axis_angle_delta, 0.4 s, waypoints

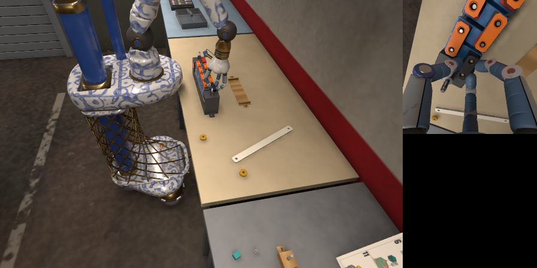R 356 -141 969, -10 1 -99, 99 1 -10, 18, tips 0 -20 147, 13 10 145, -13 10 145. Base. Camera 115 -961 1607, 15 64 -75, 98 -19 3

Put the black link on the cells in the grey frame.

position: 0.0 0.0 0.6; gripper: 3.4; thumb: 0.0 -0.4 0.0; index: 1.1 0.3 0.2; middle: -0.8 0.2 0.2
base: 0.0 0.0 0.0
